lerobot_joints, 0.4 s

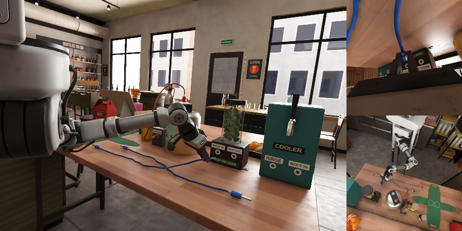R joints -69 71 82 114 121 70 -25, 812 54 62, 59 -19 -78, 31 95 0, 16. Torso joints 586. Camera 202 -344 327, 71 69 -15, 70 -71 6
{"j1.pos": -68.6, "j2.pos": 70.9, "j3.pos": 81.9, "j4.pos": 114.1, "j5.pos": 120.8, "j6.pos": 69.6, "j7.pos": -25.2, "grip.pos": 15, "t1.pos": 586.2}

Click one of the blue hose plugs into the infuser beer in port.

{"j1.pos": -61.6, "j2.pos": 71.2, "j3.pos": 81.3, "j4.pos": 110.8, "j5.pos": 132.4, "j6.pos": 76.8, "j7.pos": -45.7, "grip.pos": 0, "t1.pos": 586.2}
